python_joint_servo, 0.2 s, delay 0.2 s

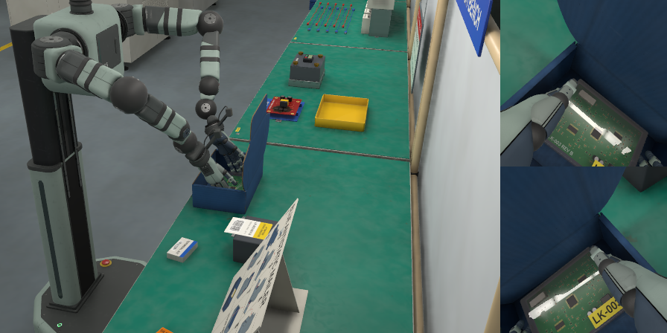R joints 87 28 50 100 14 25 50, 508 -35 81, 23 86 -46, 45 -51 -73, 25, tips 47 87 63, 22 121 81, 4 129 85, -15 122 81. L joints 92 19 41 102 14 30 66, 502 24 80, 31 -82 -47, -39 -56 73, 25, tips 47 -87 62, 23 -121 82, 3 -129 85, -15 -122 82. Torso joints 836. Base. Camera 924 -1539 940, -19 86 -47, 97 23 2
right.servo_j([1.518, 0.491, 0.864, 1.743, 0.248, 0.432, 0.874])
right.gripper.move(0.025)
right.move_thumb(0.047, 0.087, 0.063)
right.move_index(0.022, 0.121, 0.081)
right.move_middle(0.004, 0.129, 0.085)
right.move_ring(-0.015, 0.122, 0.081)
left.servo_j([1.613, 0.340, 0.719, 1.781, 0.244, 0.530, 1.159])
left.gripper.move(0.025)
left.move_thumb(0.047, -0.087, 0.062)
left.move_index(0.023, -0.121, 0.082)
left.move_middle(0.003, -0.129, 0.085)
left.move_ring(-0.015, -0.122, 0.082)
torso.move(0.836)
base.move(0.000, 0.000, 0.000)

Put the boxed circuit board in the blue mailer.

right.servo_j([1.490, 0.479, 0.865, 1.715, 0.210, 0.415, 0.859])
right.gripper.move(0.022)
right.move_thumb(0.047, 0.087, 0.062)
right.move_middle(0.004, 0.122, 0.093)
right.move_ring(-0.015, 0.117, 0.086)
left.servo_j([1.583, 0.329, 0.718, 1.746, 0.199, 0.521, 1.137])
left.gripper.move(0.024)
left.move_thumb(0.047, -0.087, 0.063)
left.move_middle(0.003, -0.126, 0.089)
left.move_ring(-0.013, -0.112, 0.091)
